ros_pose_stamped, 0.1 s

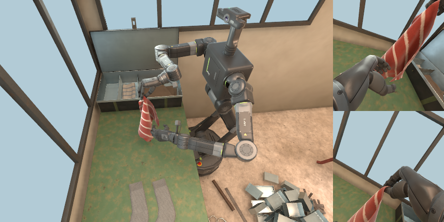R 534 113 1227, 56 18 -81, 83 -4 56, 0, tips 15 41 124, 22 50 126, 6 48 126, -13 47 122, -28 49 109. L 456 181 1016, -5 -87 -49, -100 5 1, 47, tips 15 -16 124, 21 -78 125, 4 -78 125, -12 -78 122, -27 -81 109. Base. Camera 569 808 1933, -15 -62 -77, -97 24 0
right_pose: {position: {x: 0.5344, y: 0.1127, z: 1.2273}, orientation: {x: 0.666, y: 0.680, z: 0.273, w: 0.142}}
right_gripper: {position: 0.0000}
right_thumb: {thumb_x: 0.0149, thumb_y: 0.0408, thumb_z: 0.1244}
right_index: {index_x: 0.0218, index_y: 0.0500, index_z: 0.1256}
right_middle: {middle_x: 0.0060, middle_y: 0.0478, middle_z: 0.1262}
right_ring: {ring_x: -0.0129, ring_y: 0.0473, ring_z: 0.1218}
right_little: {little_x: -0.0278, little_y: 0.0492, little_z: 0.1094}
left_pose: {position: {x: 0.4564, y: 0.1806, z: 1.0165}, orientation: {x: 0.596, y: -0.625, z: 0.345, w: 0.368}}
left_gripper: {position: 0.0471}
left_thumb: {thumb_x: 0.0147, thumb_y: -0.0157, thumb_z: 0.1242}
left_index: {index_x: 0.0210, index_y: -0.0776, index_z: 0.1255}
left_middle: {middle_x: 0.0038, middle_y: -0.0781, middle_z: 0.1254}
left_ring: {ring_x: -0.0124, ring_y: -0.0782, ring_z: 0.1217}
left_little: {little_x: -0.0273, little_y: -0.0807, little_z: 0.1094}
base: {forward: 0.0000, left: 0.0000, turn_left: 0.000}

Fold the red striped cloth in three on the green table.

right_pose: {position: {x: 0.5344, y: 0.1126, z: 1.2274}, orientation: {x: 0.666, y: 0.679, z: 0.273, w: 0.142}}
right_thumb: {thumb_x: 0.0208, thumb_y: 0.0796, thumb_z: 0.1021}
right_index: {index_x: 0.0187, index_y: 0.0282, index_z: 0.1147}
right_middle: {middle_x: 0.0047, middle_y: 0.0358, middle_z: 0.1192}
right_ring: {ring_x: -0.0129, ring_y: 0.0478, ring_z: 0.1215}
right_little: {little_x: -0.0278, little_y: 0.0494, little_z: 0.1094}
left_pose: {position: {x: 0.4554, y: 0.1658, z: 1.0070}, orientation: {x: 0.603, y: -0.618, z: 0.350, w: 0.363}}
left_gripper: {position: 0.0476}
left_thumb: {thumb_x: 0.0147, thumb_y: -0.0154, thumb_z: 0.1242}
left_index: {index_x: 0.0209, index_y: -0.0780, index_z: 0.1254}
left_middle: {middle_x: 0.0038, middle_y: -0.0783, middle_z: 0.1254}
left_ring: {ring_x: -0.0125, ring_y: -0.0781, ring_z: 0.1217}
left_little: {little_x: -0.0273, little_y: -0.0806, little_z: 0.1094}
base: {forward: -0.0001, left: -0.0001, turn_left: 0.000}
